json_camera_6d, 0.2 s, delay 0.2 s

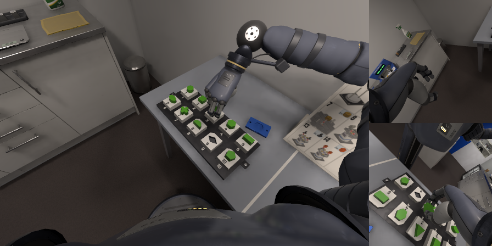R 116 -41 495, 0 54 84, -65 64 -41, 15, tips 15 33 124, 24 63 125, 6 63 125, -10 43 56, -22 42 50. L -498 -13 246, 0 54 84, 15 83 -54, 37, tips 15 -21 124, 24 -73 126, 6 -73 126, -10 -41 66, -21 -39 60. Base. Camera 507, 0 -55 -84
{"right": {"position": [0.116, -0.041, 0.495], "rotation": [0.763, 0.547, -0.343, -0.646, 0.644, -0.410], "gripper": 0.015, "thumb": [0.015, 0.033, 0.124], "index": [0.024, 0.063, 0.125], "middle": [0.006, 0.063, 0.125], "ring": [-0.010, 0.043, 0.056], "little": [-0.022, 0.042, 0.050]}, "left": {"position": [-0.498, -0.013, 0.246], "rotation": [0.988, -0.128, 0.082, 0.152, 0.829, -0.539], "gripper": 0.037, "thumb": [0.015, -0.021, 0.124], "index": [0.024, -0.073, 0.126], "middle": [0.006, -0.073, 0.126], "ring": [-0.010, -0.041, 0.066], "little": [-0.021, -0.039, 0.060]}, "base": [0.000, 0.000, 0.000]}

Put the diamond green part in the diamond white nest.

{"right": {"position": [0.105, 0.036, 0.490], "rotation": [0.943, 0.279, -0.182, -0.334, 0.791, -0.513], "gripper": 0.000, "thumb": [0.017, 0.052, 0.117], "index": [0.022, 0.053, 0.122], "middle": [0.006, 0.054, 0.121], "ring": [-0.010, 0.044, 0.055], "little": [-0.022, 0.042, 0.051]}, "left": {"position": [-0.498, -0.013, 0.247], "rotation": [0.988, -0.128, 0.082, 0.152, 0.829, -0.538], "gripper": 0.037, "thumb": [0.015, -0.020, 0.124], "index": [0.024, -0.073, 0.126], "middle": [0.006, -0.073, 0.126], "ring": [-0.010, -0.041, 0.066], "little": [-0.021, -0.039, 0.060]}, "base": [0.000, 0.000, 0.000]}
